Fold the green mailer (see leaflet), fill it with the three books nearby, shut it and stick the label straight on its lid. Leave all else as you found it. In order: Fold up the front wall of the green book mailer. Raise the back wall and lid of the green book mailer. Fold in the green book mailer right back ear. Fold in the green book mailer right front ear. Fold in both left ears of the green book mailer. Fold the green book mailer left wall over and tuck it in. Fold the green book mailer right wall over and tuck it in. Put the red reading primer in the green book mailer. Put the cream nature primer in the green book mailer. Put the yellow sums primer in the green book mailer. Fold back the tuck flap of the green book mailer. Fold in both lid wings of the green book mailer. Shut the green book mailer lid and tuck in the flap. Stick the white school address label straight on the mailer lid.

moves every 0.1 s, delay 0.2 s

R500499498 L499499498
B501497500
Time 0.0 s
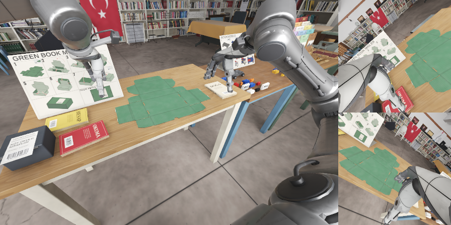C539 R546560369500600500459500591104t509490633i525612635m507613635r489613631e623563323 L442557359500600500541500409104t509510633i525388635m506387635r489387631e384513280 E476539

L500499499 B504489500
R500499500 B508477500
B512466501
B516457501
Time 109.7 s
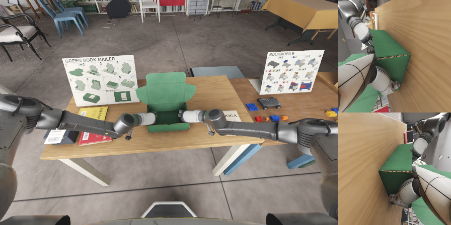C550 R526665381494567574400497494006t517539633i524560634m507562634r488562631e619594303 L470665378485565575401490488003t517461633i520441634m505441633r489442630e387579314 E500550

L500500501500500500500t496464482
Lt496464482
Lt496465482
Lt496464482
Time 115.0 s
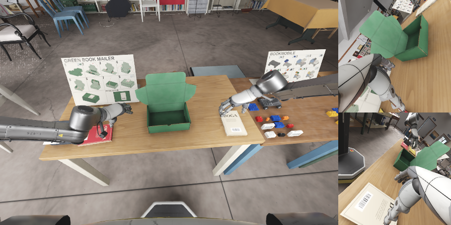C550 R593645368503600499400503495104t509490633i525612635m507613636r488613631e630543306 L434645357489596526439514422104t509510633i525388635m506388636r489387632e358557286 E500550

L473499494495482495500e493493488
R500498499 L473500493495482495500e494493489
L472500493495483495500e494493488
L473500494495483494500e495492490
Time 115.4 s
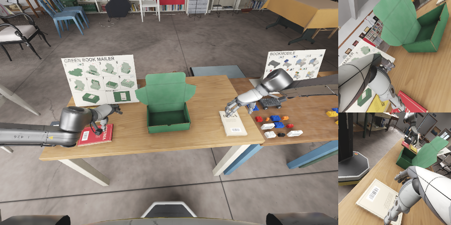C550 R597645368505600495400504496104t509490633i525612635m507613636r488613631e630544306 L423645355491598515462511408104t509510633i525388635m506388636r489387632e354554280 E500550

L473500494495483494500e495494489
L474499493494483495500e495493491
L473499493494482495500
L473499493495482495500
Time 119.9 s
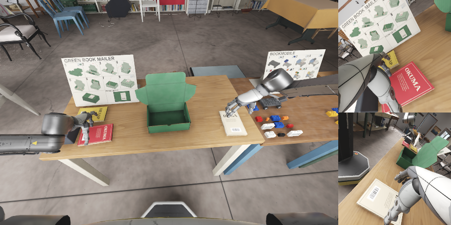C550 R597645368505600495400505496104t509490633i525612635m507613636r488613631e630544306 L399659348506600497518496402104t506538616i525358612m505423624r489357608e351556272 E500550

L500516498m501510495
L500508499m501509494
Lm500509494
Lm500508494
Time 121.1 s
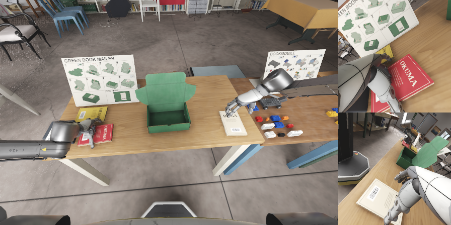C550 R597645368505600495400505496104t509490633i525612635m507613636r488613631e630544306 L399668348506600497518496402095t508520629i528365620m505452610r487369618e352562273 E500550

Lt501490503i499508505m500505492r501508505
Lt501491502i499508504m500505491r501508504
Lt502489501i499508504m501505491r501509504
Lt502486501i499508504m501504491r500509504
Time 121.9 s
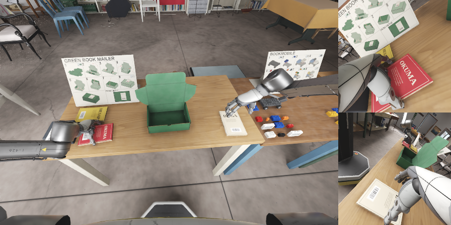C550 R597645368505600495400505496104t509490633i525612635m507613636r488613631e630544306 L399667348506600497518496402066t510502633i526376628m506464586r488377625e352562273 E500550

L506472499t505473499
L514465501t505471499m500498496
L523462504
L530461506500501500500e505483515
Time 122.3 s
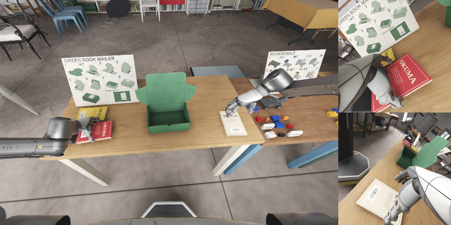C550 R597645368505600495400505496104t509490633i525612635m507613636r488613631e630544306 L402657348506600497518496402064t510500633i527374627m506465578r488375624e351556272 E500550

L537464506
L543473504500502500500
L548483501499503500500
L551491499500503500500e518512534
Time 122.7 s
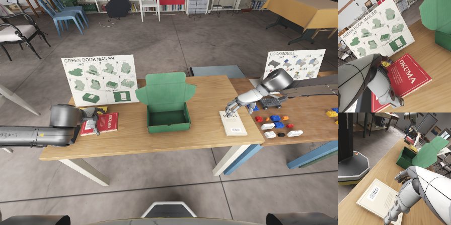C550 R597645368505600495400505496104t509490633i525612635m507613636r488613631e629544306 L419643350506600497516496401065t510500633i527374627m506463576r488375624e354551279 E500550

L553495498500503500500
L553497498500504500500
L543498498
L522498499500502500500
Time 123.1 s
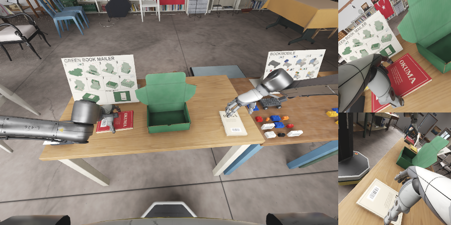C550 R597645368505600495400505496104t509490633i525612635m507613636r488613631e629544306 L439641350506600496512496401065t510500633i527374627m506463576r488375624e362558293 E500550

hold
hold
L498499498
hold
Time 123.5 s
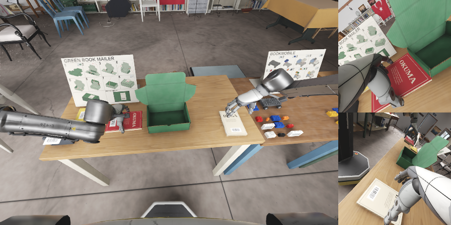C550 R597645367505600495400505496104t509490633i525612635m507613636r488613631e630544306 L444641350506600496510495401065t510500633i527374627m506463576r488375624e365560296 E500550

hold
hold
L499499499
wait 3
L522499507e518506521
L544500515e536512539
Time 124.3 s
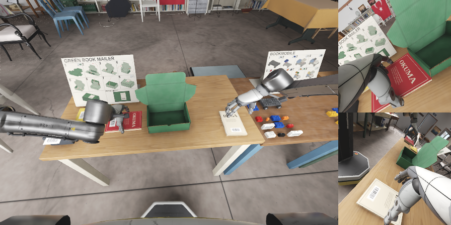C550 R597645368505600495400505496104t509490633i525612635m507613636r488613631e630544306 L444641350506600496510495401065t510500633i527374627m506463576r488375624e365560296 E500550

L554500518e543516542
L554499518e545515538
L553498517e547513535
L552498516501499500500e548510532
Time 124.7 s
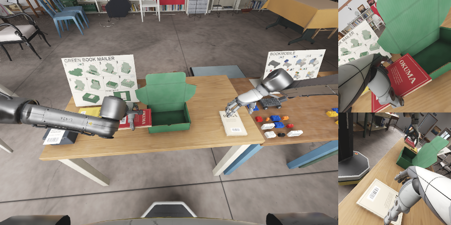C551 R597645367505600495400505496104t509490633i525612635m507613636r488613631e629544305 L464642357506600495510495401065t510500633i526374627m506463576r488375624e380565312 E500550

L552499516e550509529
L551500517e550508525
L548503517e548509520
L542506517e544509515
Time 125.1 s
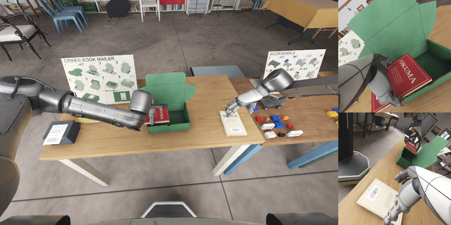C550 R597645367505600495400505496104t509490633i525612635m507613636r488613631e629544306 L484642364505600496511495401065t510500633i527374627m506463576r488375624e401569324 E500550

L527514514
L512520509
L502524504
L499524501
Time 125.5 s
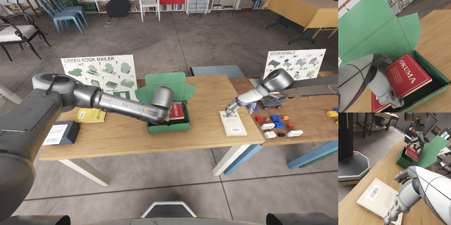C550 R597645367505600495400504496104t509490633i525612635m507613636r488613631e629544305 L499647371505600495512495401065t510500633i527374627m506463576r488375624e415574328 E500550

L498524500e504515496
L498524499e504514496
L498521499e503513496
L498519499e504511497
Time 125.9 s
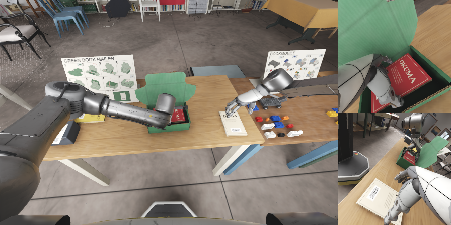C550 R597645367505600495400505496104t509490633i525612635m507613636r488613631e629544305 L500658372505600496511495401065t510500633i527374627m506463576r488375624e417581327 E500550

L499515499e504510497
L499510499
L498505499
hold
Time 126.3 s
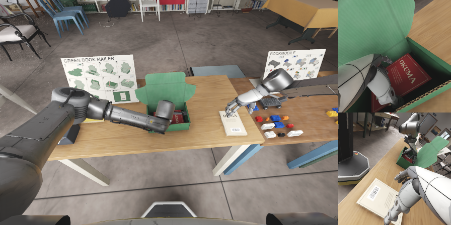C550 R597645367505600495400505496104t509490633i525612635m507613636r488613631e629544305 L500666372505600496511495401065t510500633i527374627m506463576r488375624e418585325 E500550

hold
L499499499
Lt499508500i500500501m500498497r500500501
Li500500501r500500501
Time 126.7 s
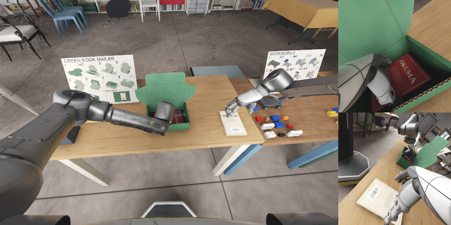C550 R597645367505600495400504496104t509490633i525612635m507613636r488613631e629544306 L500667372505600496511496401065t510500633i527374627m506463576r488375624e418585325 E500550

Lt499506500i500501500m500498497r500501500
Lt499507499m500497498r500500499
L499500498t500502500m500497498
Lm500497498
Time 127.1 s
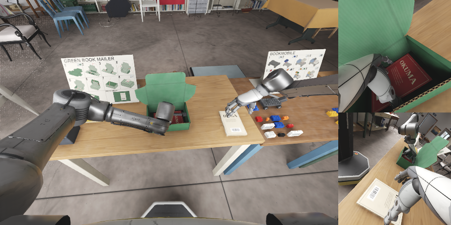C550 R597645367505600495400504496104t509490633i525612635m507613636r488613631e629544306 L500667372505600496511496401074t509507634i527374627m506460572r488376624e418585325 E500550

Lt500498499m500498497
Lt500498499
Lt501495499m500499499
Lt500499500
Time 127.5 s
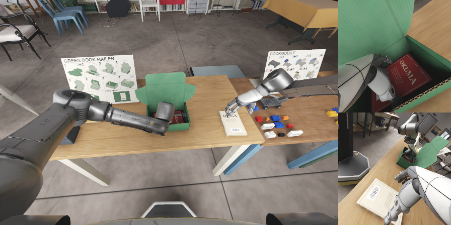C550 R597645367505600495400504496104t509490633i525612635m507613636r488613631e629544306 L500667372505600496511496401073t510505633i527374627m506457569r488375624e418585325 E500550

Lt499504499
Lt499506499
Lt499505500
Lt500501500
Rt500496499i500505498m500502499
Rt498487495i500516492m500511494r500506497 Lt500502499
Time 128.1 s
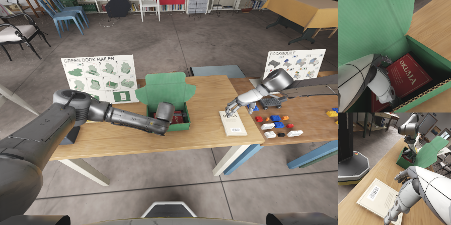C550 R597645367505600495400504496104t509490633i525612635m507613636r488613631e629544306 L500667372505600497511496401076t509507634i527374627m506456569r488375624e418585325 E500550

Rt498479489i500524484m500520487r500516491
Rt498476484i500522483m500526480r501523484
Rt498482486i500515485m500517485r501521484
Rt499486489i500508491m500510490r500512489
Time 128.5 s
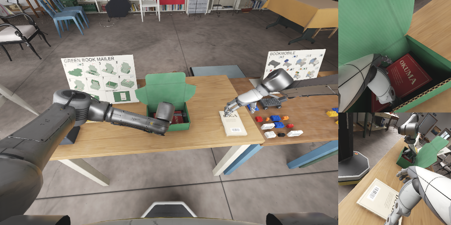C550 R597645367505600495400504496104t507475626i525635621m507632623r488628622e629544306 L500667372505600496511496401075t509507633i527374627m506456569r488375624e418585325 E500550

Rm500504495r500507493
Rr500504495
hold
Rm499499502
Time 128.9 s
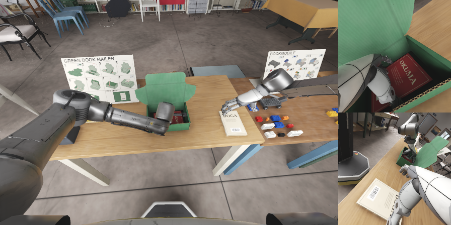C550 R597645367505600495400504496104t506461615i525642612m507642612r489642609e629544306 L500667372505600496511496401075t509507633i527374627m506456569r488375624e418585325 E500550

Rm500499503
hold
Rm501499503
Rm503499502
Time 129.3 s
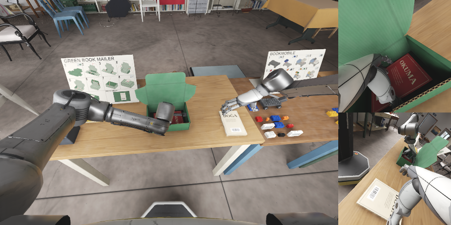C550 R597645367505600495400504496104t506461615i525643612m507641615r489643608e629544306 L500667372505600496511496401075t509507633i527374627m506456569r488375624e418585325 E500550

Rm501495503
Rm498495503
Rm496495503
Rm497495502
Rm498495502
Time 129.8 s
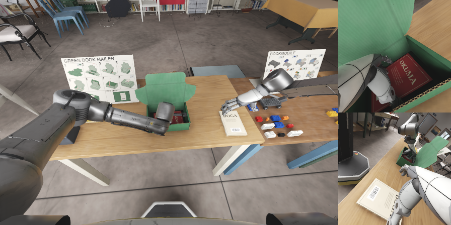C550 R597645367505600495400504496104t506461615i525643612m507637619r489643608e629544306 L500667372505600496511496401075t509507633i527374627m506456569r488375624e418585325 E500550

Rm499495502
Rm499495502
Rm500495502
Rm500495502
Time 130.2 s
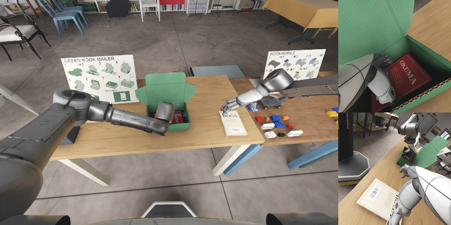C550 R597645367505600495400504496104t506461615i525643612m504630621r489643608e629544306 L500667372505600496511496401075t509507633i527374627m506456569r488375624e418585325 E500550

Rm500495502
Rm500495502
R498498499m500495501
Rm500495501
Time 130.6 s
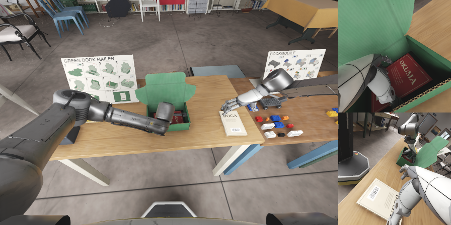C550 R597645367505600495400504496104t506461615i525643612m504624624r489643608e629544306 L500667372505600496511496401075t509507633i527374627m506456569r488375624e418585325 E500550

Rm500495501
Rm500495501
Rm500495501
R499510498m500488501 L499493499
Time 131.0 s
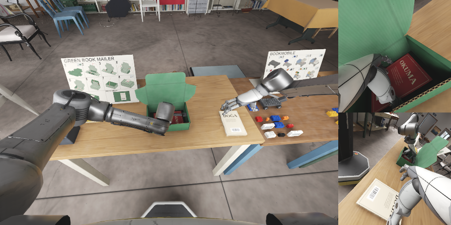C550 R597645367505600495400505496104t506461615i525643612m504617625r489643608e629544306 L500667372505600496511496401075t509507633i527374627m506456569r488375624e418585325 E500550

R498529498m500488501 L499482499
R497541499500501500500m500488501 L499474500t500501500
R497539499m500488500 L500472500e497482506
R498532498m500488499 L500471499e497481506
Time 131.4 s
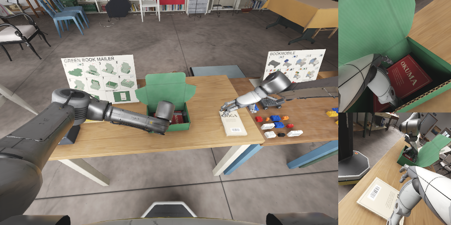C550 R596653367504600494400504496104t506461615i525643612m504605626r489643608e627552308 L500662372506600497511496401076t509508633i527374627m506456569r488375624e417582326 E500550

R499524498m500488499 L499470499e498480506
R499515498m500489498 L496470498t500499500
R499498499500500500500m500490499 L499500499500500500500t500498500
Rm500495500
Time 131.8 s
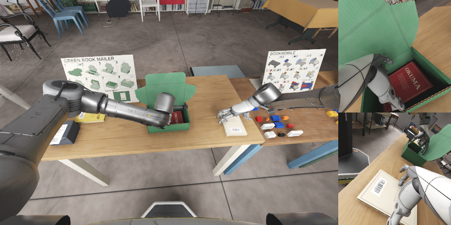C550 R596666367504600494400503497104t506461615i525643612m505591623r489643608e625560309 L500650372506600497511496401076t509508633i527375627m506456569r488375624e415574328 E500550

Lt500498501
hold
hold
R499502497501500499500 L488489493
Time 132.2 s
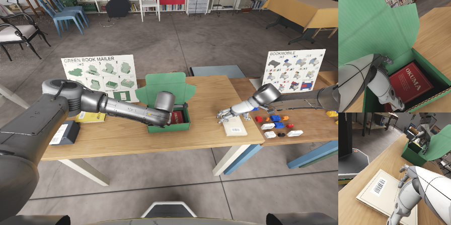C551 R596666367503600494400503497104t506461615i525643612m505585623r489643608e625559309 L500652372505600497512496401074t509506634i527375627m506456569r488375624e415577327 E500550

R500507498 L478480490
Rm500499501 L473476490e473481496
Rm500499502 L473478490
Rm500499502 L469486488499501500500
